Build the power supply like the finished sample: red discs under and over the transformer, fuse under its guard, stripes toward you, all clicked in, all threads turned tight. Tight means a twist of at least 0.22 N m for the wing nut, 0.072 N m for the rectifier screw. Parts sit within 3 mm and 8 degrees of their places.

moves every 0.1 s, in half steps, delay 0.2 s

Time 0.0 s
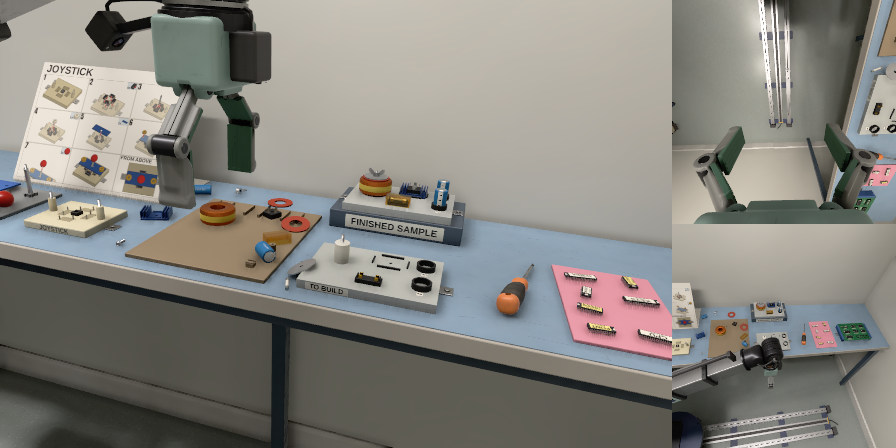C522 R475529351500600500527500596096e452481356

hold
R500496500
R500484500e500484500
R500466500e500466500
R500446500e500446502
R500438500e500438500
R500438500e500438500
R500440500e500440500
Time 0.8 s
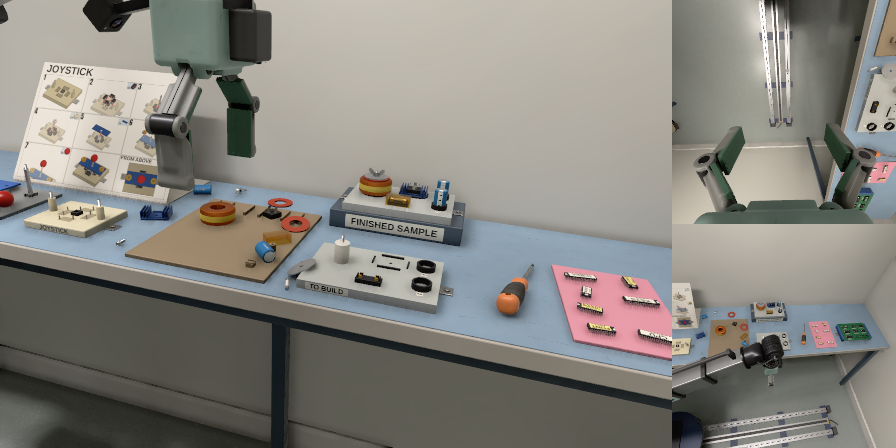C522 R475524351500600500527500596096e452476356

R500444500e500444500
R500446500e500446500
R500450500e500450500
R500454500e500452500
R500464500e500462500
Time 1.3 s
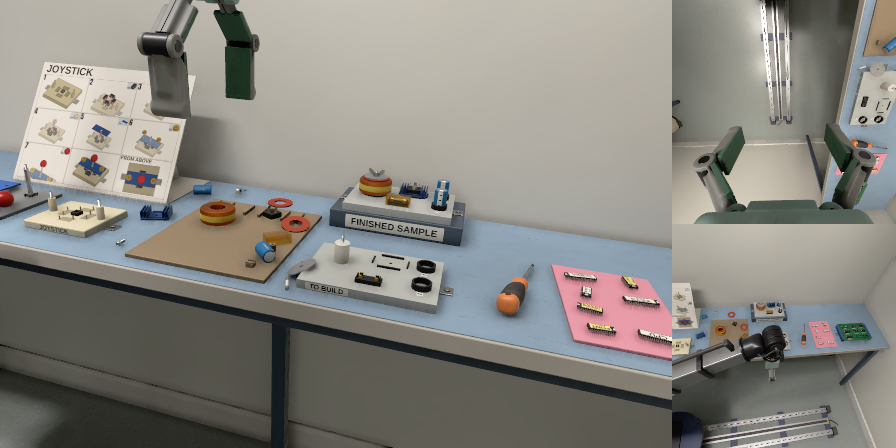C522 R475511351500600500527500596096e452463356

hold
hold
hold
hold
hold
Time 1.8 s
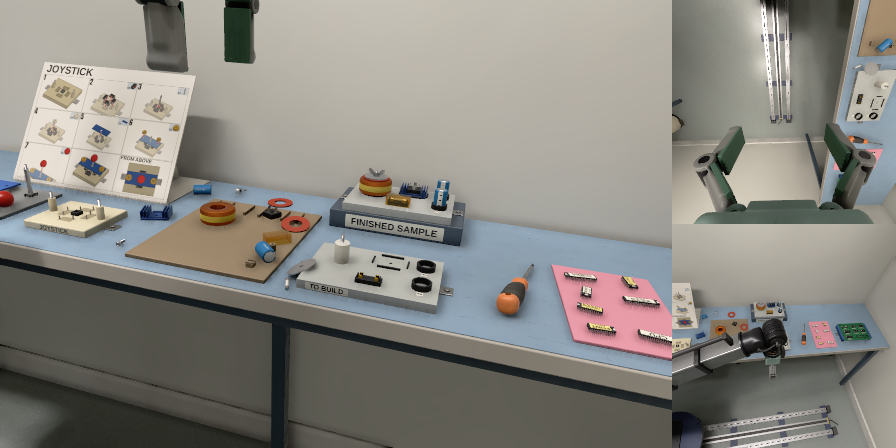C522 R475504351500600500527500596096e452456356

hold
R487498526500514500500
R475498555500528500500
R458512589500536500500
R449530609500536500500
R445548619500534500500
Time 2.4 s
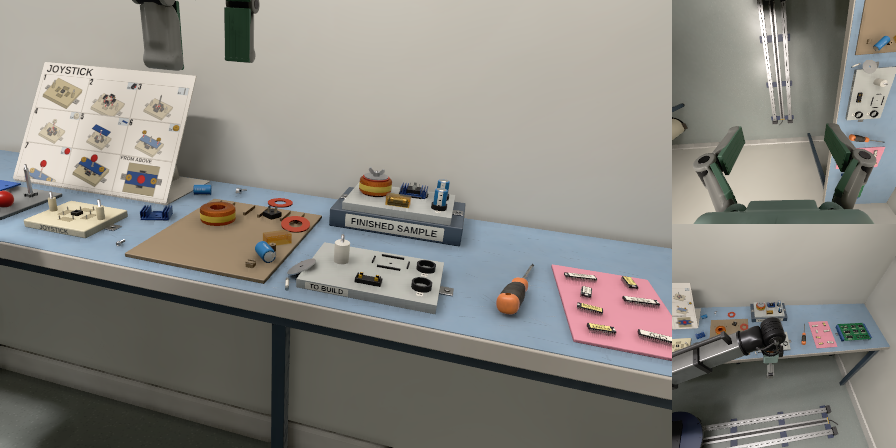C522 R473504355500600500534500594096e450456359

R443554623500532500500
R441556625500530500500
R441558623502528500468
R443560623502526500500
R443562623502526500500
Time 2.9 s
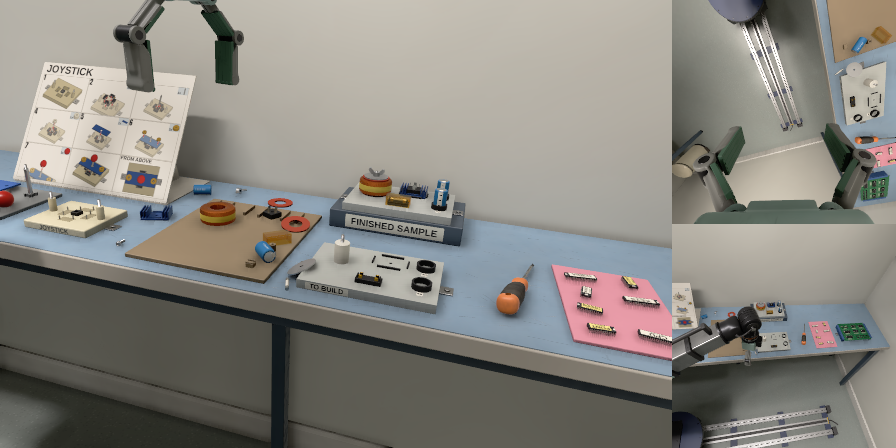C522 R462513380500600499556501583096e438464380

R443562625502524500500
R443562625502524500500
R443562623502524500500
R443562623502524500500
R443562621502524500500
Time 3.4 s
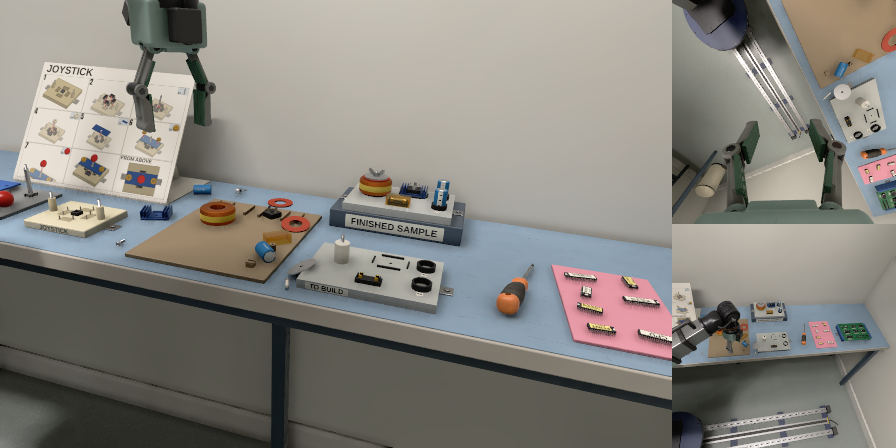C522 R451525404500600500570500572064e426476402

R443564621500524500500
R443564623500524500500
R443564623502524500500
R443564623502526500500
R445564621502526500500
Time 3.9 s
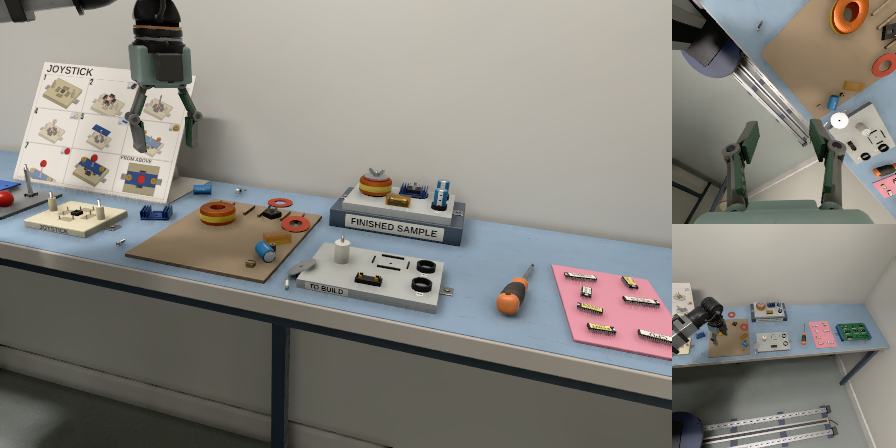C522 R438540433500600499582500557064e415488423

R445566621502526500500
R445568621502526500500
R445568621502528500500
R445570619502530500500
R447570615502530500500
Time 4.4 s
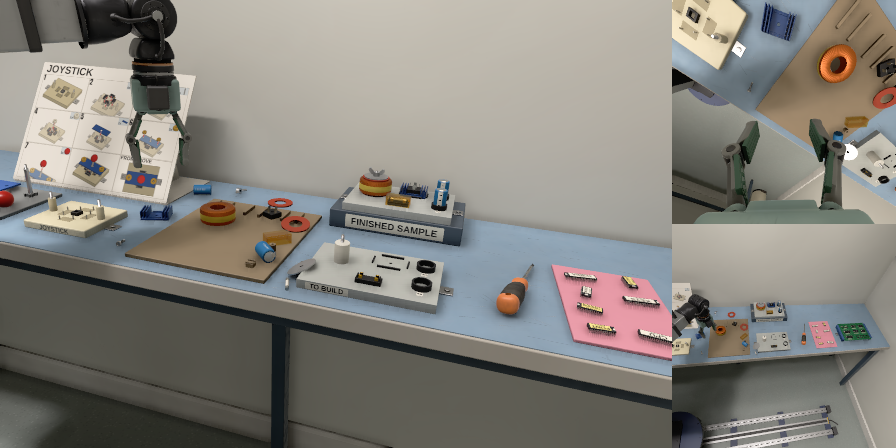C522 R427553456500600499591500542064e405499444

R451570605502532500500
R460568587502532502500
R470562565502530502500
R483542538502522500500
hold
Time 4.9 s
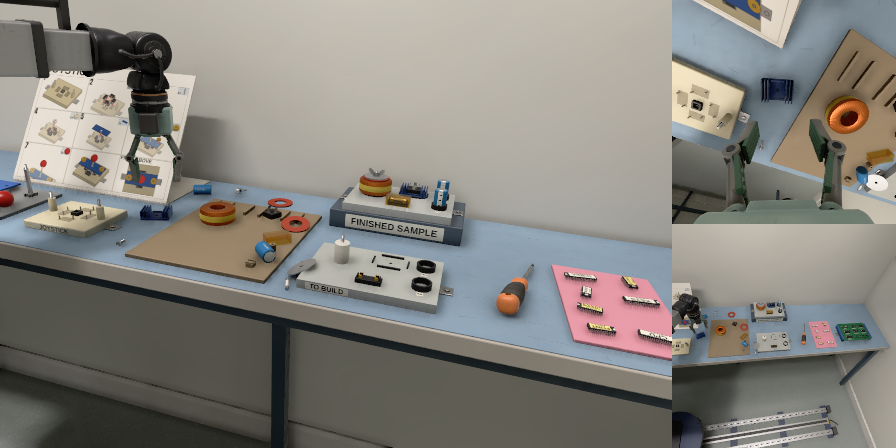C522 R415569482500600500598500518064e397512465

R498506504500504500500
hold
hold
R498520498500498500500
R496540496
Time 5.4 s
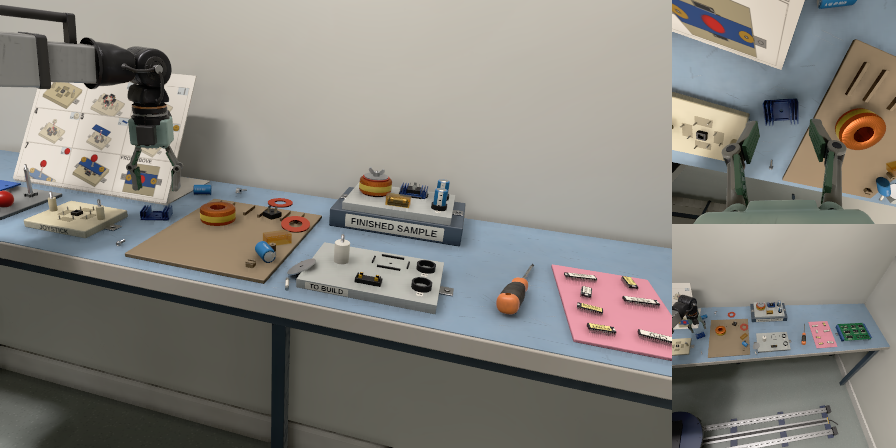C522 R413575487500600500600500508064e396516469

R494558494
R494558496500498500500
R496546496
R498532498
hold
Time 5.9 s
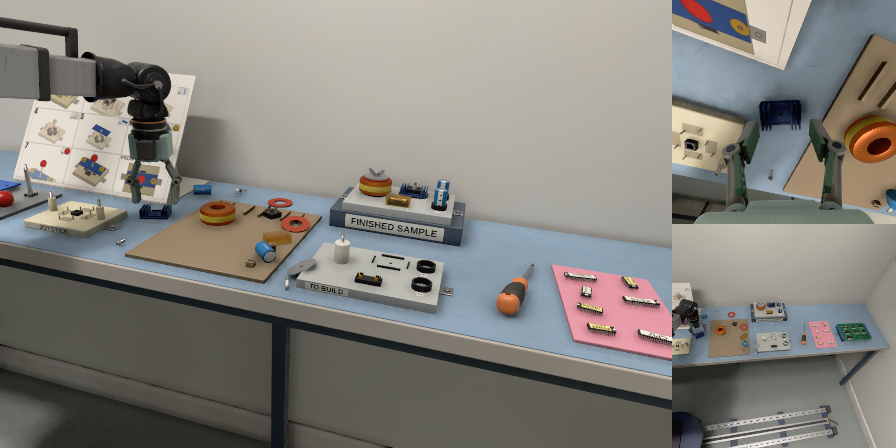C522 R412583487500600500600500509064e395523468

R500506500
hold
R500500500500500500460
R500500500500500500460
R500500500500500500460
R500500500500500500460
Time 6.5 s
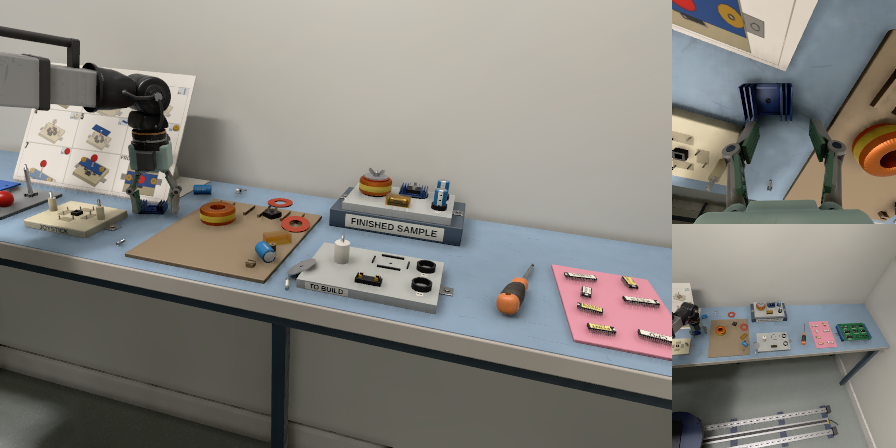C522 R412587486500600500600500510064e395526468

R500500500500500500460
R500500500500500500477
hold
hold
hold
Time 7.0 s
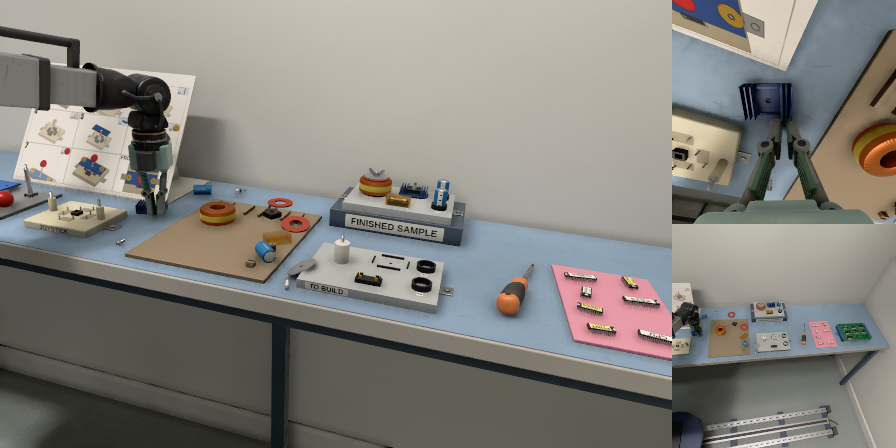C522 R412587486500600500600500510000e395526468

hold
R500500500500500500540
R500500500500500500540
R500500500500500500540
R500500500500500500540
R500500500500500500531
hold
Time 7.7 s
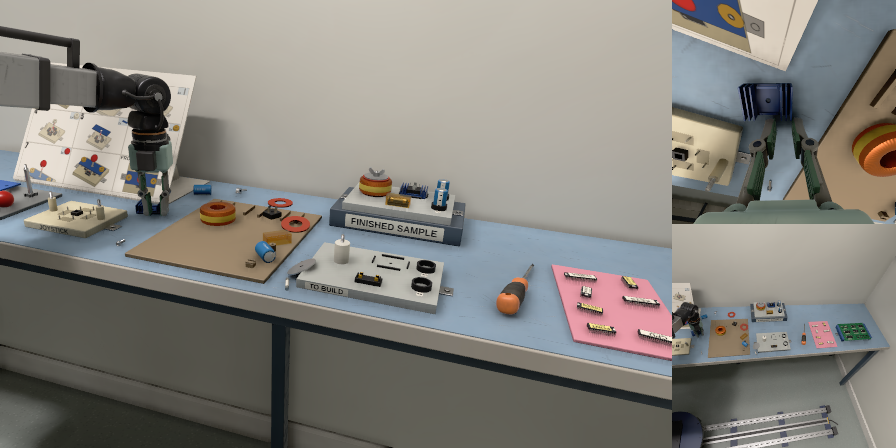C522 R412587486500600500600500510020e395526468

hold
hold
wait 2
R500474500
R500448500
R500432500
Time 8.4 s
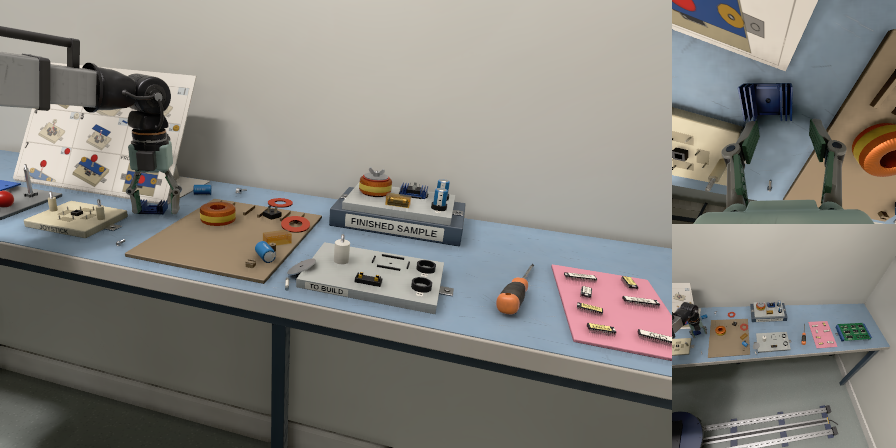C522 R412587486500600500600500510064e395526468

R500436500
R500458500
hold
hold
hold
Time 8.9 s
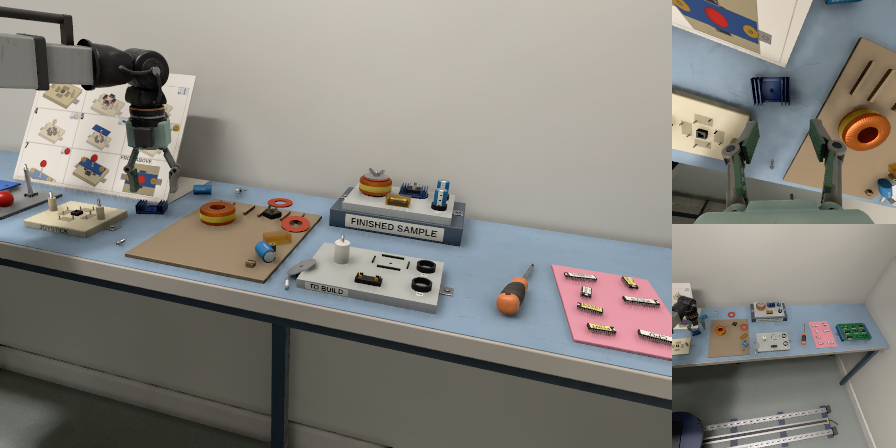C522 R412575486500600500600500510064e395517468

R490496510512502502500
R480492520524506503500
R471496525534508503500
R471502525534506503500
R482506520524504503500
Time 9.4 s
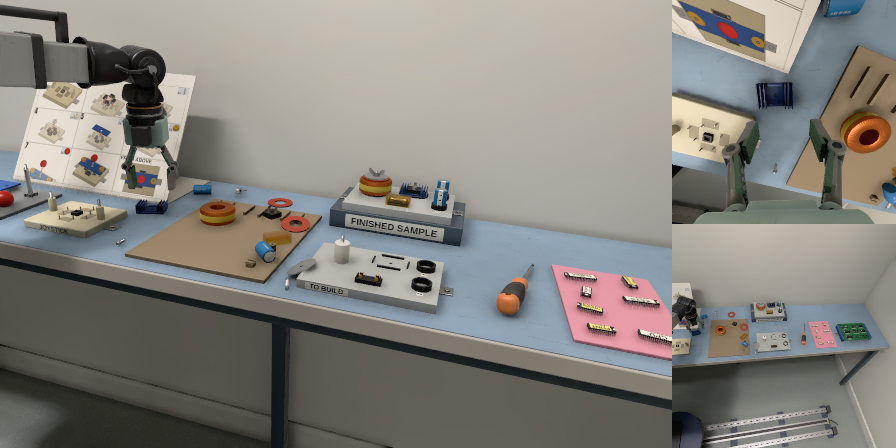C522 R410574488499600508600500508064e394516466

hold
hold
hold
hold
R498520504
R498540508
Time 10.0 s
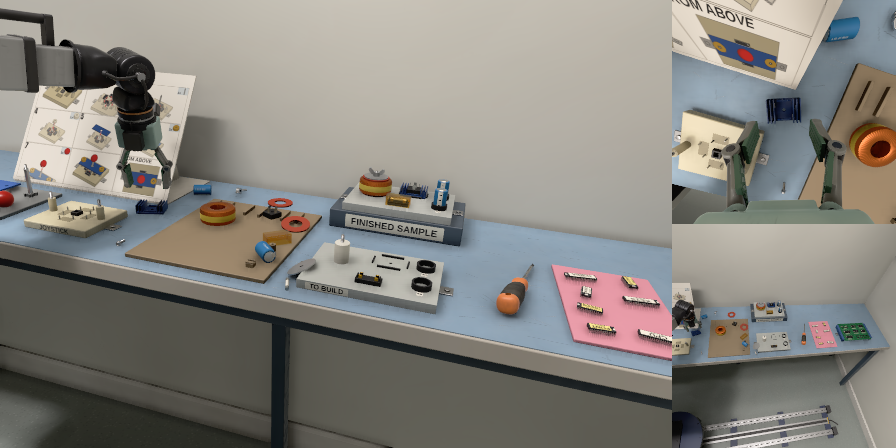C522 R407575491499598521600500506064e391517461

R498558510
R500558512
R498546508
R500530508
hold
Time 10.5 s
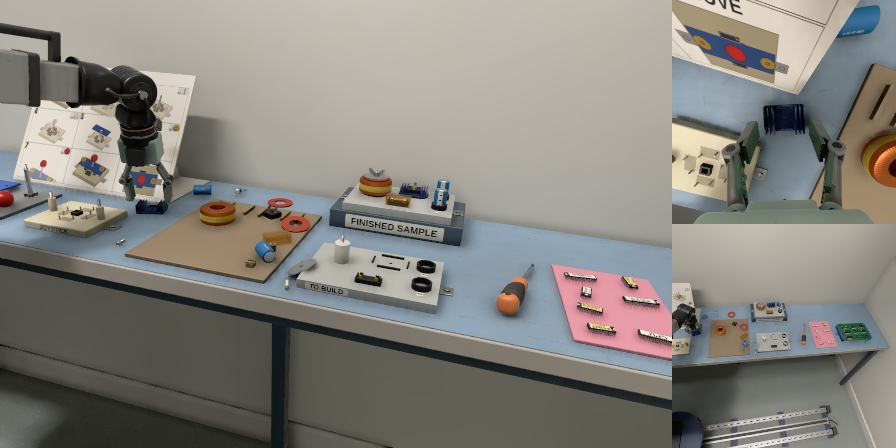C522 R406584493498598521600500506064e391523463

R500506502
hold
R500500500500498500460
R500500500500498500460
R500500500500500500460
